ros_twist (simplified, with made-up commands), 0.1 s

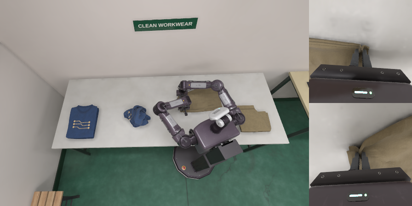R 549 -15 18, -8 3 -100, -34 -94 0, 6. L 418 32 18, 12 -4 -99, 34 94 0, 9. Base. Camera -117 483 1554, 42 -13 -90, -37 -93 -4

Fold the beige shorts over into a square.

right_twist: {linear: {x: -0.004, y: -0.008, z: 0.001}, angular: {x: 0.00, y: 0.00, z: 0.00}}
right_gripper: {position: 0.006}
left_twist: {linear: {x: 0.000, y: -0.014, z: 0.001}, angular: {x: 0.00, y: 0.00, z: 0.00}}
left_gripper: {position: 0.004}
cmd_vel: {linear: {x: 0.000, y: 0.000}, angular: {z: 0.00}}
